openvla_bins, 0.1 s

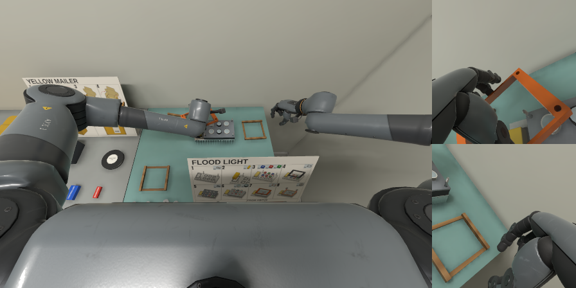R 302 -122 702, 1 46 89, -41 -81 43, 22, tips 17 20 123, 26 73 125, 6 44 75, -13 40 66. L -75 -132 730, -1 42 91, 30 87 -40, 96, tips 19 14 121, 31 -124 114, 6 -110 121, -18 -106 119. Base. Head 0 62. Camera 688, 0 -47 -88

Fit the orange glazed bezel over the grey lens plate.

128 128 128 128 128 128 59 128 128 128 128 128 128 128 128 128 128 128 128 147 133 125 128 138 148 254 128 128 128 128 128 128 128 128 128 128 128 128 128 128 128 128 128
